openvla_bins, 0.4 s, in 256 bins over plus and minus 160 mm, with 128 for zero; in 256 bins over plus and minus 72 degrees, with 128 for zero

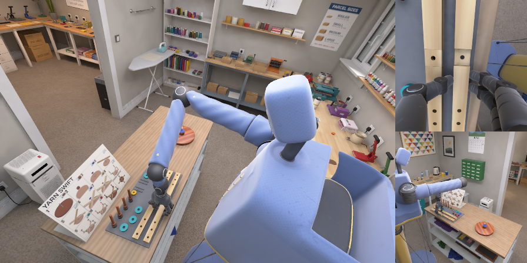R -216 459 1062, -13 75 65, 95 28 -14, 31, tips 0 -27 176, 15 26 178, -15 26 178. Base. Camera 1093, 13 -75 -65

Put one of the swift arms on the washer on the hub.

128 124 125 128 128 128 22 128 144 120 128 115 123 128 116 123 128 128 128
